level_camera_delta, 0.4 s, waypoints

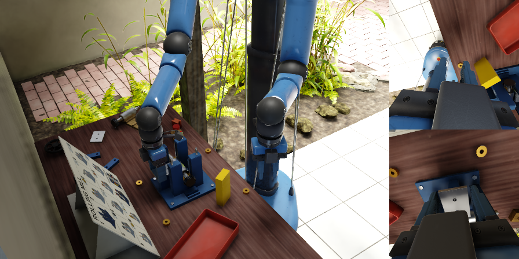R -186 884 960, 0 100 1, -48 -1 88, 61. L 161 797 837, 0 100 0, -100 0 -4, 30. Base. Camera 1778, -4 60 80, 100 7 0

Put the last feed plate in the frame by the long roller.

R500496499500500500499 L500500500 B500500500
